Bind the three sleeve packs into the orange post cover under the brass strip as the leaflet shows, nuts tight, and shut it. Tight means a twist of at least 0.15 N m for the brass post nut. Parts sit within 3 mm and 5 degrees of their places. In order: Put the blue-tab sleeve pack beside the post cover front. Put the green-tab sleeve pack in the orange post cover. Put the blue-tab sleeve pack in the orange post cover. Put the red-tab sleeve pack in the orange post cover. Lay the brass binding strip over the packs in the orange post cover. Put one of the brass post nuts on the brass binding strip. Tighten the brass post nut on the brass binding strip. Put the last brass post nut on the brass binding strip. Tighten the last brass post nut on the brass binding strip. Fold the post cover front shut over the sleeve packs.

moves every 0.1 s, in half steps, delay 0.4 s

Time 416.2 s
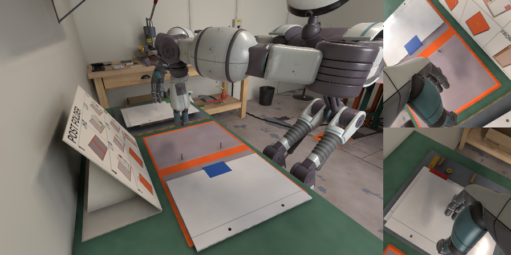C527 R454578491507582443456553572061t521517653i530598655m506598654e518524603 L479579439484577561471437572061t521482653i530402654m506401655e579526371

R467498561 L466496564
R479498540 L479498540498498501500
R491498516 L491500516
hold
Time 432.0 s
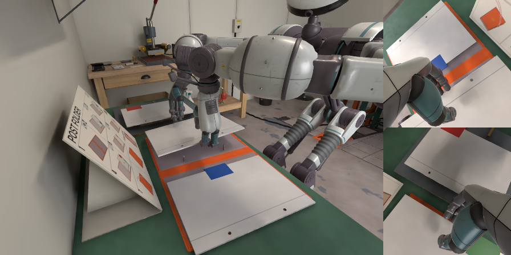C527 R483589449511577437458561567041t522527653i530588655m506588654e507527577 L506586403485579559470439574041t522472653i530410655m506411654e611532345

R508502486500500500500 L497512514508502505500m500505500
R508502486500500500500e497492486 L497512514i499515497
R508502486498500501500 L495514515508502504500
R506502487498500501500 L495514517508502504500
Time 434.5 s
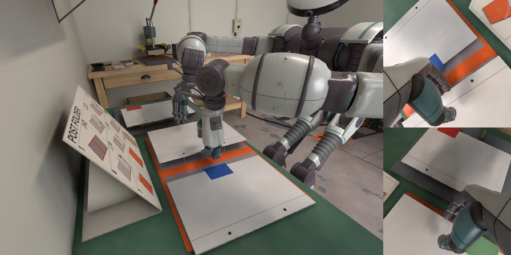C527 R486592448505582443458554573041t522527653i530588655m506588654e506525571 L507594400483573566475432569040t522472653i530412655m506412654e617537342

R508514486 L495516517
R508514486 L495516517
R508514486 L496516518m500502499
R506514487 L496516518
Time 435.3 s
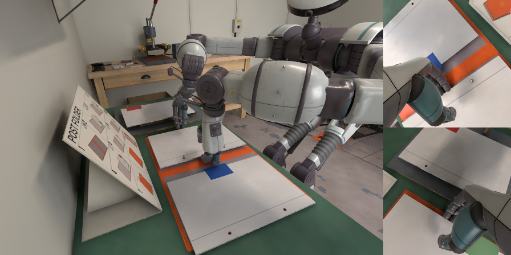C527 R486598448505582443458554573041t522527653i530588655m506588654e506528570 L507599400483573566475432569039t522472653i530412654m506413654e617540342

Rt499499500i500502500m500481493 Lt500502500i500511498m500498501
R503498490t499495500i500505500m500485494 L499508513t500505500i500506499m500493501
R501498497t500492500i500508500m500490495 L500508506t500509500i500501499m500488500
R499498503t500492500i500508500m501493496 L503508501t500508500i500498499m500485500
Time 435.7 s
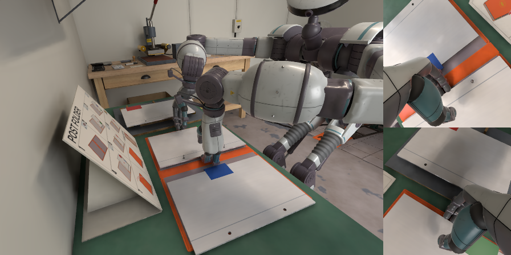C527 R486599448505582443458554573041t522527653i530588655m506588654e506529570 L507599399484574565475433570038t522472653i530413654m506414654e616540342

R498498505m500497498 L505508496i500497500m499483501e511500494
R496498506t500497500m500505501e502498512 L507510491i500497500m499482501
R495500508m500514504e503492508 L508512486i500493501m499481502
R494500507m500514503e503494508 Li500493500m499480502
R497498503m500509502e501500504 L504510492m499480502
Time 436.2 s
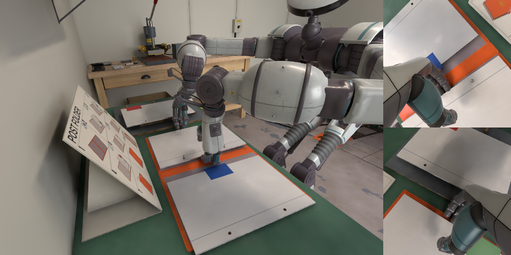C527 R486598448506581442458555572049t521520653i530597655m506582650e506529572 L507599400484573566476432569049t522481653i530411654m506411653e617540342

R498480501m500505501 L502490495i500496500m499480502
R497454499m500505501 L502462493m499480502
R503434486 L506442483
R513432472m500501500 L514432469501500502500m501501500
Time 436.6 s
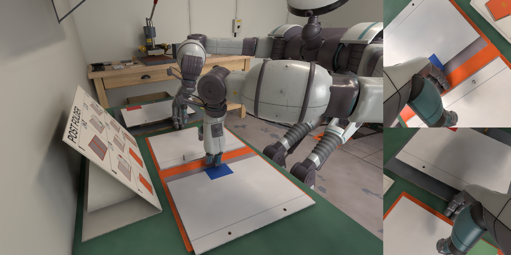C527 R485598450506581441458556572058t521518653i530598655m506593654e506528574 L508598398484573567476432569055t522482653i530405654m506407653e618539342

R524454444503500501500e491468441 L526454443498500501500m501511500
R532484420m500499500 L534480419497500499500m501513499
R536502406 L537502405497500497500m500510499
R537508405 L538506401e553496481
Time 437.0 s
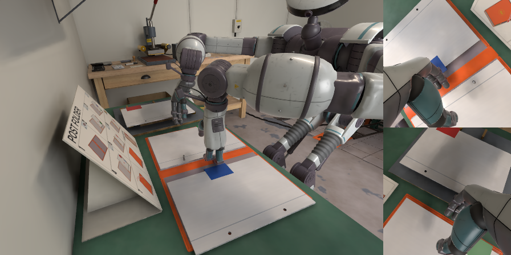C527 R485588448506580441458556572061t521518653i530598655m506599655e506524572 L509590396483572567476431568067t522482653i530402654m505387655e621536340

R538504407501500502500e495494401 L537504405497500499500m500502500e553492482
R539502409e499494400 L539500409496500500500
R538502407501500502500e504494401 L541500408496498500500
R539508409e507498404 L540506406495498498500
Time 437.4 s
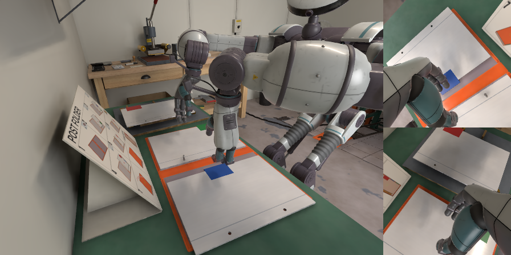C527 R492585432506581442458555573060t521517653i530598655m506598655e504522554 L516586379484574565475433570061t522482653i530402654m506401654e631534336

R536506408 L537504405
R537506410503500501500 L538504407496500500500
R536504412 L538502411496500500500e536496493
R537504416 L537504416495498498500e532494495
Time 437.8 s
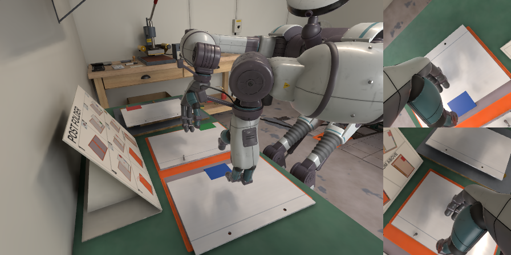C527 R500586413505582443458553573060t521517653i530598655m506598655e504520533 L524586359484575564474434571060t522482653i530402654m506402654e642534333

R528504432 L530502431e522496496
R519504453 L521502452
R508500476 L510500475
R504502492 L504502492
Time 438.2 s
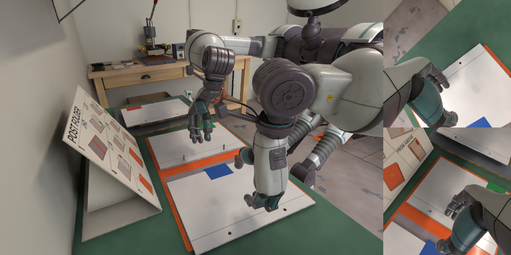C527 R507586393505583445457552574060t521517653i530598655m506598655e508521513 L532587340485577562474436573060t522482653i530402654m506402654e649533332

R500500500
hold
R502502499t500502500i500499500m500498500 L500502500t500499500i500501500m500501500
R504522492t500505500i500495500m500495500 L499522492500502500500t500495500i500505500m500505500
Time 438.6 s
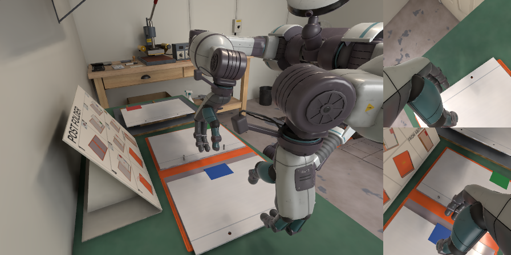C527 R511587385504583444457552574060t521517653i530598655m506598655e510521506 L536588331484578561473437573060t522482653i530402654m506402654e652534331

R504546488500502500500t500505500m500495500 L500546483500504500500i500508500m500508500
R504554488t500505500i500495500m500495500 L500554483i500504500m500505500
R501542491t500504500i500495500m500495500 L498544490500502500500t500497500i500504500m500504500
R503530497t500504500i500495500m500496500 L499530498t500497500i500504500m500503500
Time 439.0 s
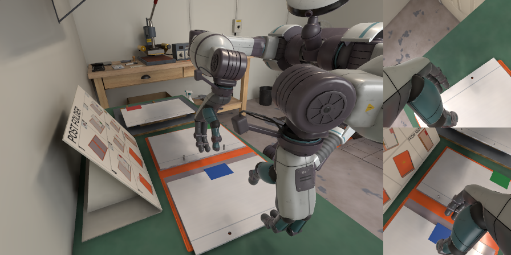C527 R511587385504583444457552574059t521518653i530598655m506597655e510522505 L536588331485578561473438573059t522482653i530402654m506402654e652534331

R504524499t500504500 L499526503t500497500
R505516492496500500500t500501500 L497516510503500501500t500496500
R506506483493500498500t500509499i500494499m500497499 L493506515507498502500t500495500i500503500m500502500e498498501
R507504478492498496500t501516497i500489498m500496499 L491502521510498503500t501486497i500509498m500505499
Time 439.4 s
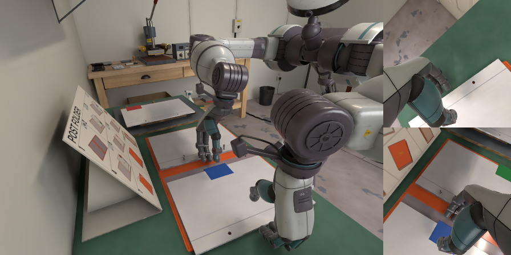C527 R512597382504583444458552574046t522524653i530591655m506590655e511527503 L536598328486578561474437574047t522477653i530409654m506410654e651538331

R507502478492498496500t499500500i500501500m500502501 L491500521508500504500t501485497i500510498m500505499
R506494481492498496500t499494501m500500501 L492494518t499503500i500499500m500501500
R505486485m500497501 L491484516505500502500t499510502
R505476490m500492500 L492468514505500502500i500501500m500503500
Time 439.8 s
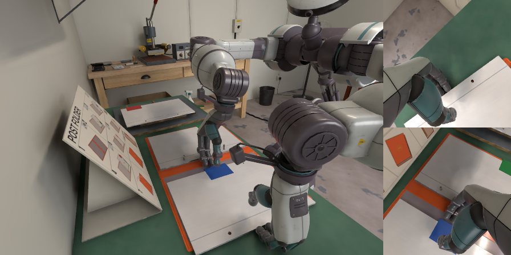C527 R513599380504581442458554573036t522530653i530585654m506588654e511529502 L535600330485576563474435572039t522472653i530412654m506412654e651538332

R504462494m500488498 L496458508t500504501
R503452497m500484497 L498450505i500506500m500508499
R504452499m500482496 L500454504i500507500m500509499
R503468497m501481495 L498470507m500510498
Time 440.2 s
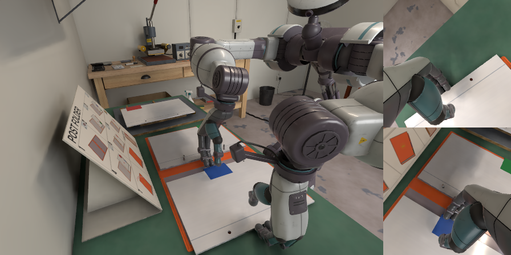C527 R513597379506580441458556572045t521528653i530588654m506599657e511528503 L535598331484575564474434571043t522470653i530408655m506406655e651538332

Rm501481494 L496488508i500507499m501510498
Rm501480494 Li500507499m501511497
Rm501480494 Li500508498
Rm501480494 Lm501512496
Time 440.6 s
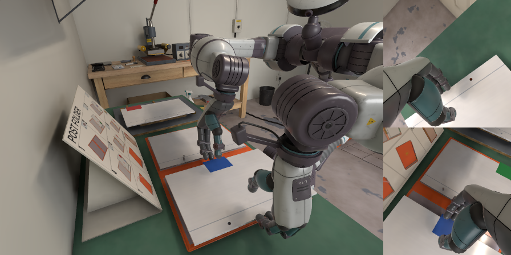C527 R513588379506580440458556571044t521528653i530588654m505596657e511524504 L535589331484575565475434570044t521473653i530409655m505407656e651535332

Rm500480494 Li500508498
Rm500480494 Lm500512497
Rm500479494 Li500508499m500512497
R505498492m501479494
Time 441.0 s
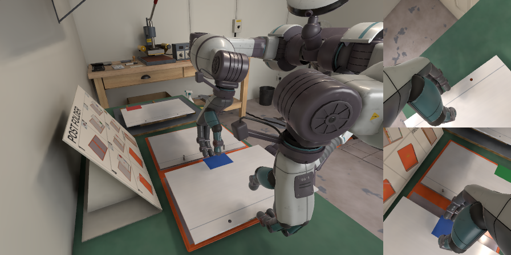C527 R513588380506580441458556571043t521528653i530588654m506593655e511524504 L535588330484575565474434570043t521472653i530410655m506409655e651535332

R501498508m501479494 L488498530m501512497
R494496530m501479494 L480498554e490496502
R485496552e481494558 L471496577m500512497e480494503
R480496567 L466494592m500513497e476498505
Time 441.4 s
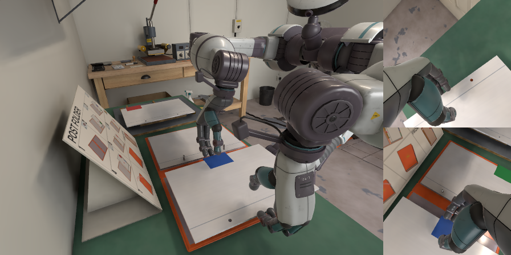C527 R513588380506580441458556572042t521528653i530588654m505591655e511524504 L535588330484575564474434571042t521473653i530411655m506410655e651535332

R477494575495502498500m500479494 L462496599e466502506
R476496579 L462500604e464502507
R474498580 L460500606m501513496e460502508
R474498580m501479493 L460498606505504502500m501514496e455502510
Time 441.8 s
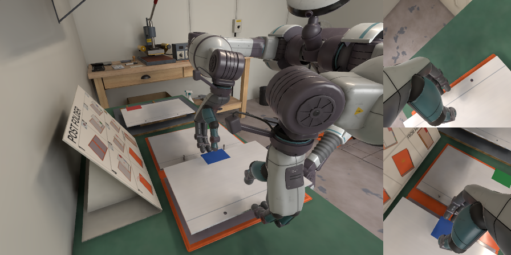C527 R509588389506580441458556572041t521528653i530588654m506589655e507522515 L532588339484575564474434571041t521472653i530411655m506410655e648534332

R474496580 L461496608e451502512
R474496580 L463498608e454502513
R475498577 L464498603e448502515
R478498572 L462498599e449502517
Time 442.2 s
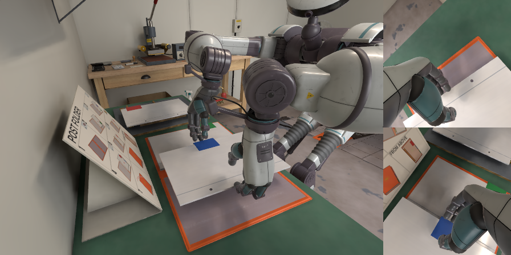C527 R503587408505580441458556572041t521528653i530588654m505589655e504522535 L525588357484575564474434571041t521472653i530412655m506410655e640534334

R480504561 L467502589i499507498m500515496e451506516
R479502548496502500500m502479492 L469502578e459504515
R485506540 L472508568m501515496e461506515
R483504534 L472506564i500506499
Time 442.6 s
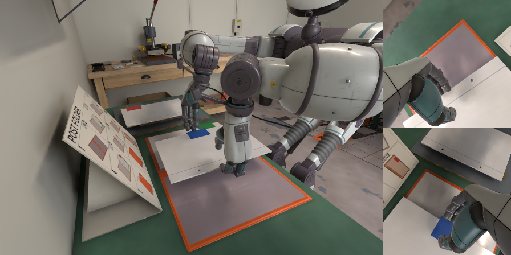C527 R496587426506580441459556572040t521528653i530588654m505588655e504523553 L518587375485575564475435571041t521472653i530412655m506411655e631534336

R485508533m500480493 L472508564
R482508532 L470508562
R483508530 L473508559
R487508524 L476508556
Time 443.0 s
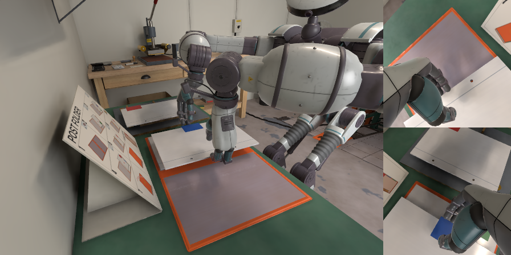C527 R491588439505580441459556572040t521528653i530588654m507588654e505524565 L513588388485575564475435571040t521472653i529413654m505411655e623534339

R495504510m500481494 L483504540i500505499
R503502497 L491502527
hold
hold
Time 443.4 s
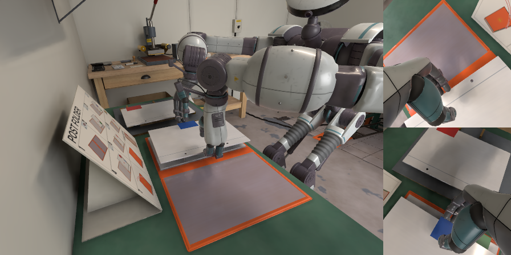C527 R486590448505580441459556572040t521528653i530588654m506588654e507526574 L508590397485575564475435571040t521472653i529413654m506411655e616535342

Li501505500m501515495
L495500517
Rm500481494 Lm501516495
R505502485 L495504517
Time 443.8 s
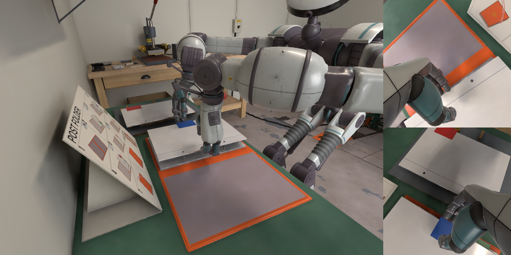C527 R485590450505580441459556572040t521528653i530588654m506588654e507526575 L507591399485575564475434571040t521472653i529413654m506411655e615536343

R505506485493498498500 L497506516i500504499
R504508488 L498508518504498500500m500516495
R504508488495498498500 L496508518
R504512488e499500498 L496512518
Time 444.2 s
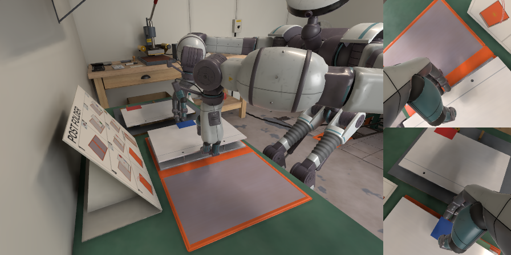C527 R485590451505581441459556572040t521528653i530588654m505588654e507526575 L507591399485575564475434571040t521472653i530413655m506411655e615536343

R506516487 L495516517
R507516485495500498500 L495520517i500503499
R506518487 L495522515m500505499
R503518490m501485494 L497520510504500500500i499514498m499489503
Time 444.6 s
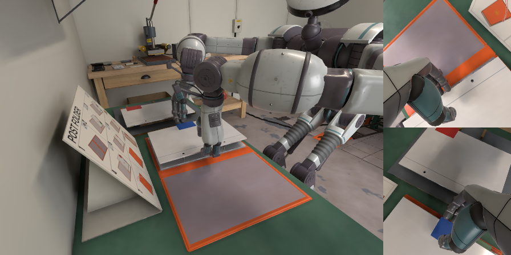C527 R485592451506580441458556571040t521528653i530588654m505588655e507527575 L507593400485576564474435571040t521472653i530413655m506411654e615536343

R505518490m501487495 L498518511i500517498m499487504e498504501
R505512490m501488496 L498516511i500517498m500490503
Rm501489496 L497512514i500516498
Rm501489497 Li500516498
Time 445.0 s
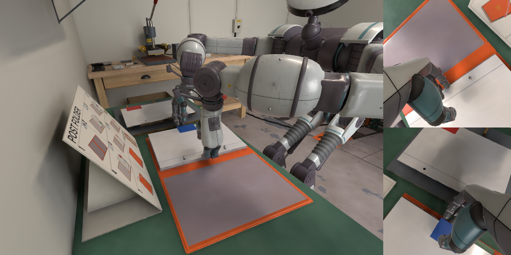C527 R485596450507580440458557571038t521528653i530588654m505584653e507528575 L507596400484575564474435571039t521472653i530403655m506424651e615538343

Rm501489497
Rm501489497 Li500515498
Rt501499500i500501500m501490497 Lt500502500i500514498m500498500
R500500496t501495500i500505500m501494498 L498508511t500505500i500510498m500494500
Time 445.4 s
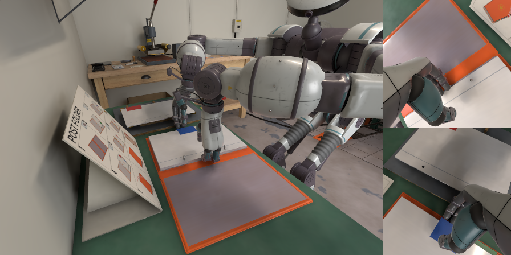C527 R485598450507580440458557571039t521528653i530588654m506585653e507529575 L507597399484576563473435571042t522472653i530409655m506412655e615537343

R498500501t500492500i500508500m501499498 L502508506t500509500i500505498m500491500
R496500506t500491500i500509500m501503499 L504508500t500508500i500502499m500492500
R495498508497500499500t500494500m500506499 L505504496i500499499m500493500
R495498510m500509501 L505502492i500496500
R495500510m499510502 L505502490i500492501
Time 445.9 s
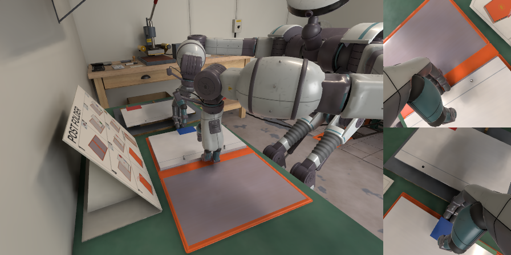C527 R485598451507580440459557571046t521524653i530593654m507586653e507529576 L507598399484575564473435571047t521477653i530412654m506408654e615538343

R495504508m499511502 Li500492501m500496500
R496502508m499512502 L500500496
R496478508m499514502 L499474496i500497500
R495448508m499515502 L497444499m499496501
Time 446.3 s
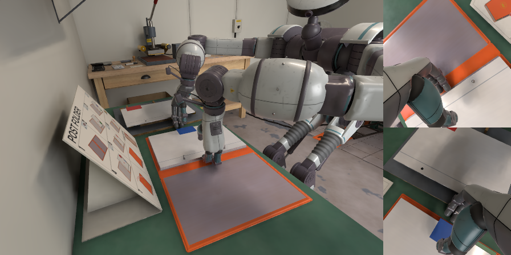C527 R484597452507579439459558570056t521518653i530598654m507589652e507530578 L508598398485574565474433570055t521482653i530408654m506404654e617539342

R486430520m499512501e509466518 L487426518m500499501e482464509
R475430537m499500500 L475430541m500501500
R456452559503500501500m500495500 L455452568497500499500m500502500
R439480578m501494500 L440480586
